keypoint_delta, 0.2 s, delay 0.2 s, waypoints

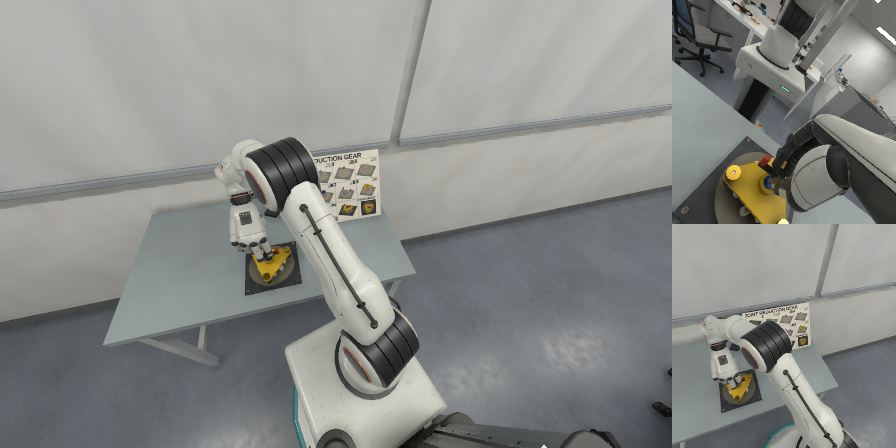R -255 689 442, 3 100 -5, 31 -5 -95, 9, tips 22 52 176, 35 82 178, 9 82 177, -14 60 80, -31 60 72. Camera 804, 0 77 64, 100 0 0

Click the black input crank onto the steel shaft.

R502503503497499490491500507t504536484i495480492m499482491r500500500l501500500
